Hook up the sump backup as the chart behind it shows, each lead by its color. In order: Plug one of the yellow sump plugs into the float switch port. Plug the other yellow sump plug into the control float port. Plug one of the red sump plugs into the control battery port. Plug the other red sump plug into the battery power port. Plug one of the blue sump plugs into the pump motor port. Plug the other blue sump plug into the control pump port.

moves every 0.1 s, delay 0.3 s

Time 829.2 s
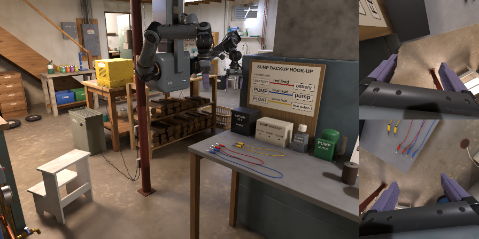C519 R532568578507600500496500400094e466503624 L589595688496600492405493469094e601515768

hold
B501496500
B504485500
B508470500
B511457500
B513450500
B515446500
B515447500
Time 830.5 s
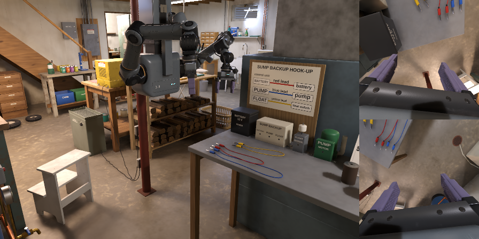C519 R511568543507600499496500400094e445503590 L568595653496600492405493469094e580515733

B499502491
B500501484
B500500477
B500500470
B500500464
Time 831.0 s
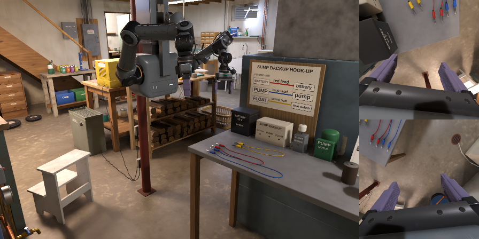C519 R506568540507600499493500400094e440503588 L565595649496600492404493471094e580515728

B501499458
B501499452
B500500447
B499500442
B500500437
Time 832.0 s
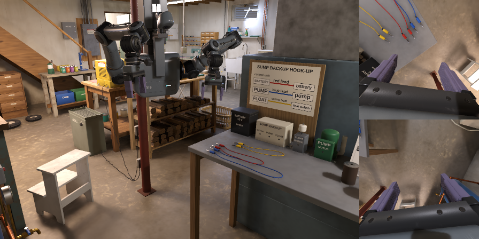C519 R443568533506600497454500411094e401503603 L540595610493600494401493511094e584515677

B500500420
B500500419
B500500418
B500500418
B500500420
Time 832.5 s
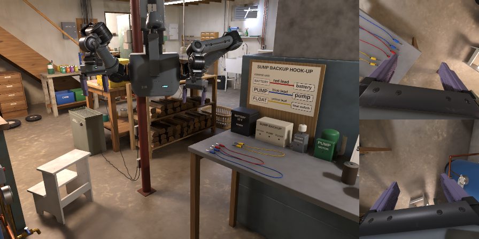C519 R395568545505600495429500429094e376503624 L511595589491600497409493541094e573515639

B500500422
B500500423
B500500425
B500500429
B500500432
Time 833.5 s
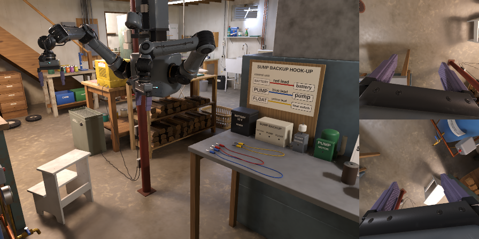C519 R325568603501600493402500479094e353503679 L446595576491600502446493584094e526515585

B500500463
B500500470
B500500477
B500500483
B500500489
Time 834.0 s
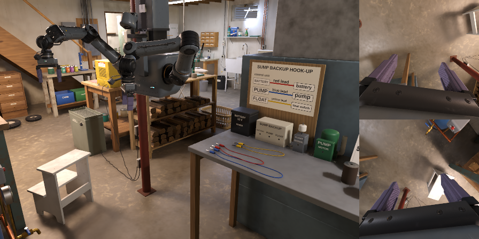C519 R313568625500600493400500494094e352503696 L428595580491600503460493591094e508515575

hold
hold
hold
R500503500 L500503500
R500510500e499509501 L500510500e500509500
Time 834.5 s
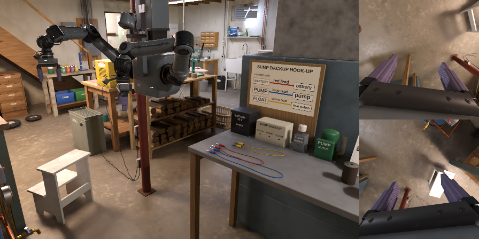C519 R311568630500600493400500498094e352503700 L424595581492600504463493593094e504515574

R500518500e500518500 L500518500e500517500
R501522500e500521500 L500521501e500521500
R500520500e500520500 L500519500e500520500
R500515500e502518499 L500515500e500518501
R500507500e502510499 L500507500
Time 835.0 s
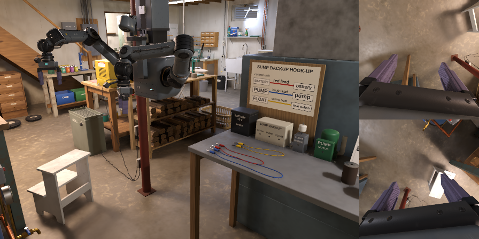C519 R311575630500600493400500498094e352510700 L424602581491600504463493593094e504521573

hold
hold
hold
hold
L497500500502499501460
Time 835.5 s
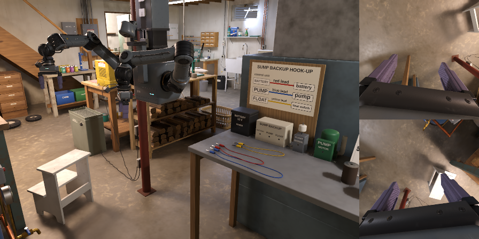C519 R311579630500600493400500498094e352514699 L424606581491600504463493593094e504526574

L493500501505497502460
L489499501509495504460
L485498501512494505500
L484498501513493506460
L484497501514493507464
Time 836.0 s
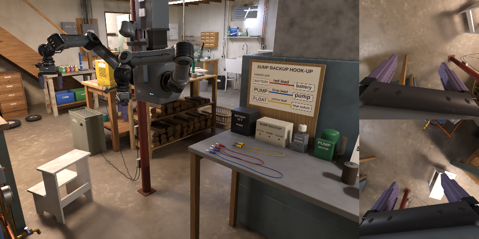C519 R311579630500600493400500498094e352514699 L421606581488599511459485590083e504528572

L486497500514492507500
L487496499514492507500
L489495499514492507500
L490494498514492507500
L491493498514492507500
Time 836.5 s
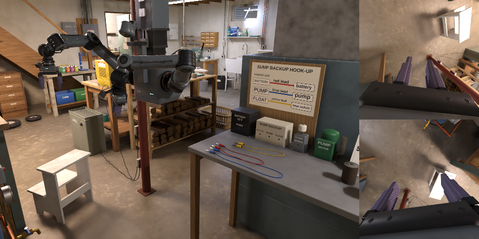C519 R311579630500600493400500498094e352514699 L413604582474590534450457576033e507537567

L492491498514492508500
L494490499513492508500
L496490499513492508500
L497488498513492509500
L498487498513492510500e523519503
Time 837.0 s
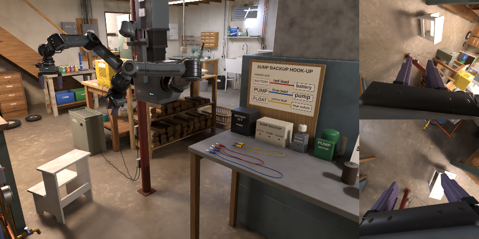C519 R311579630500600493400500498094e352514699 L408600581457574551447433553033e515548564

L500488499513492510500
L502487499512493510500
L504487498512493510500
L506488498513493510500
L509490499513493510500
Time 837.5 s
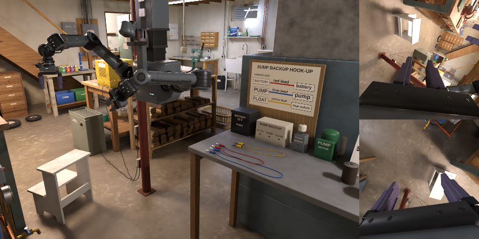C519 R311579630500600493400500498094e352514699 L407592580437551559455415526033e528560565

L512492498512493510500
L517496498512493509500
L521500498513493509500
L527506498514493508500
L533512498514494506500
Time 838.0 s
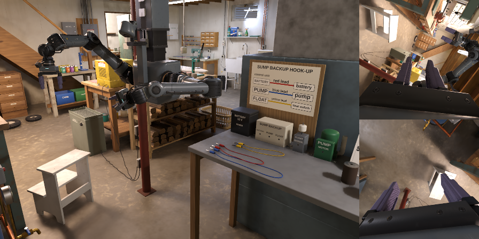C519 R311579630500600493400500498094e352514699 L413588579423524558469405498033e542571572

L537518499514494505500
L540523500513495503500
L541527500511496501500
L540529500510496499500e521508531
L540530501509496497500
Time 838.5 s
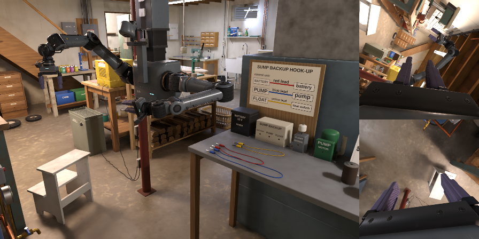C519 R311579630500600493400500498094e352514699 L432595578414501551480407470033e560578587

L541530502509497496500
L542531503509497495500
L541530504507497495500
L541530505507498494500
L542530504507498493500
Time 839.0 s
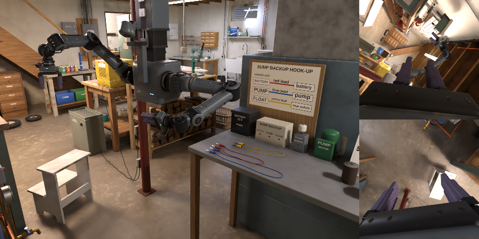C519 R311579630500600493400500498094e352514699 L455612577410498544478415452033e572579604

L543529505506498493500
L543529507506498492500
L543528508506497492500
L544527508506497492500
L546527509506498490500
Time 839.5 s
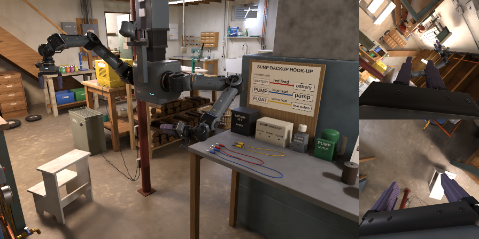C519 R311579630500600493400500498094e352514699 L479628580408505540470425441033e576572614

L546525510506498490500
L546524511505498490500
L546523512505498489500
L547521512505498489500
L548520513505498489500
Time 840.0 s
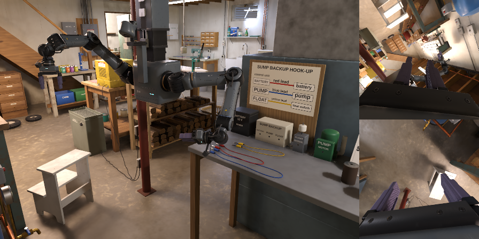C519 R311579630500600493400500498094e352514699 L505643584408518536461438431033e576562616

L549518514505498488500
L549516515505498487500
L550514516504498487500
L550511517504498487500
L550508518504498486500
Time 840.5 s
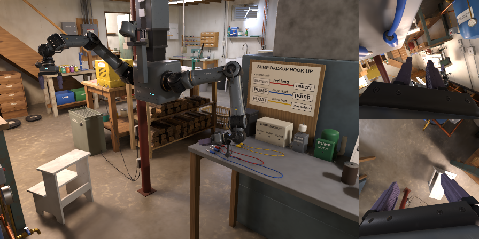C519 R311579630500600493400500498094e352514699 L533653591413535534453455424033e573554613

L550506518504498486500
L551503519505498486500
L551500520504498485500
L550497521504498484500
L549494521504498484500
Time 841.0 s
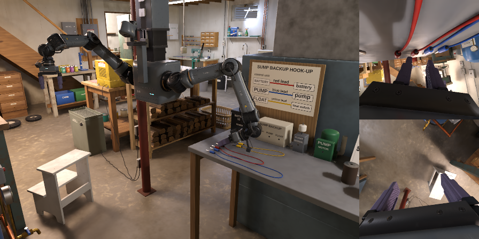C519 R311579630500600493400500498094e352514699 L562657600423555533447474419033e570549610

L547491520503498485500
L544489519503498486500
L532490514503499489500
L520494509502500493500
L510498504501500496500
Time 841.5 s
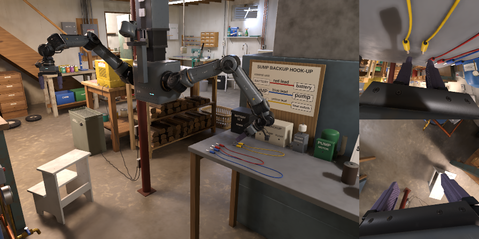C519 R311579630500600493400500498094e352514699 L589653610441573534446495416033e568543610

hold
L499500500
hold
hold
hold
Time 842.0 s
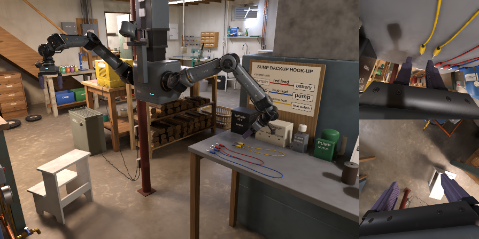C519 R311579630500600493400500498094e352514699 L595652613446577535446500416033e567542610

hold
L500500499
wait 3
L497504501
L494509502500498500500
L492516503500497500500
L491521503500497500500
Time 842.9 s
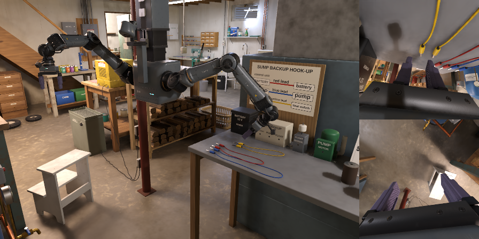C519 R311579630500600493400500498094e352514699 L594652613446577535446500416033e567542610

L492520502500498500500
L494516502500499500500
L497511501
L499507501
hold
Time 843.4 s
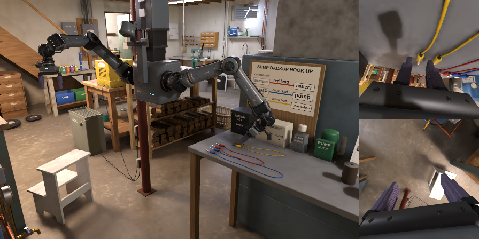C519 R311579630500600493400500498094e352514699 L590662614444576533449500414033e570547612

hold
L500501500500500500467
hold
hold
hold
hold
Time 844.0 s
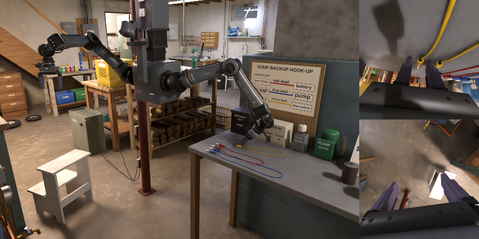C519 R311579630500600493400500498094e352514699 L590664614444576533450500414032e571548612

hold
L500500499
L501495499500502499500
L503488499500505498500
L507479498500509496500e489481491
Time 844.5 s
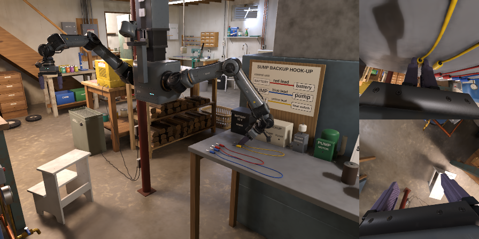C519 R311579630500600493400500498094e352514699 L590664614444576533450500414013e571548612

L510473496501512494500
L512476494501514494500
L513483492501515494500
L514490491502515493500
L515494491502516493500
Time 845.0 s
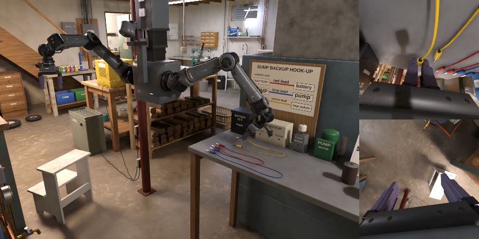C519 R311579630500600493400500498094e352514699 L594653612458581542435505424013e563539605

L515496490501516493500
L516495490501516493500
L516494490501516493500
L515495489501515493500
L515495489501515493500
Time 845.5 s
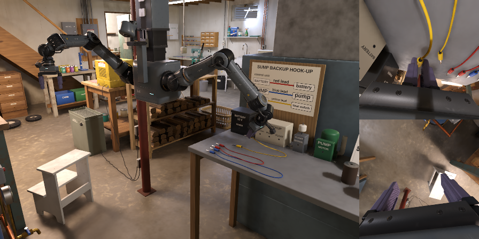C519 R311579630500600493400500498094e352514699 L603649607484583553416517448013e554536594

L516495489501516492500
L516494489501516492500
L516494489501516493500
L516494488501516493500
L516494488501515493500
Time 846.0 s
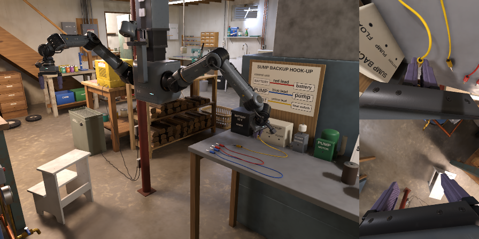C519 R311579630500600493400500498094e352514699 L611646600512583555408530475013e546535587

L516495488501515493500
L517496489501516492500
L518497490501516492500
L518499490501516493500
L519500490501516493500
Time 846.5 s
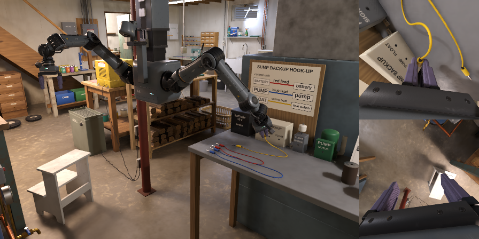C519 R311579630500600493400500498094e352514699 L620643593539578548410543504013e540534582

L519500491501516493500
L519500491501516493500
L519500490501516493500
L519499490501515492500
L519499490501515493500
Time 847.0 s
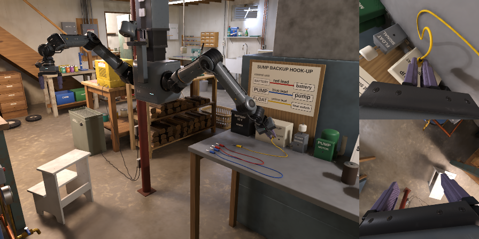C519 R311579630500600493400500498094e352514699 L631642588562571533422554531013e538537579

L518500490501515493500
L516500491500514493500
L511500493500511495500
L507500496500507497500
L504499498
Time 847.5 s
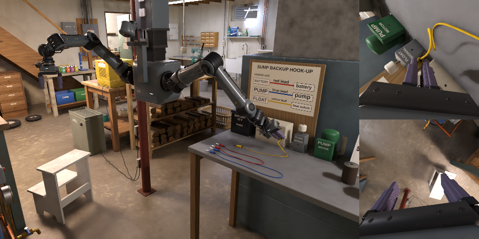C519 R311579630500600493400500498094e352514699 L640642582578561514442563552013e539541577

L501499499500501500500
hold
L500500500
L501501500
L503504499
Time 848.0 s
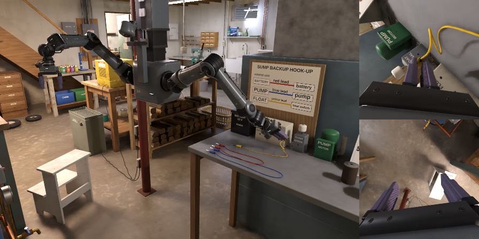C519 R311579630500600493400500498094e352514699 L642642580581559509447564556013e539542577

L507507499
L513513498
L517519496
L518521496
L518520496
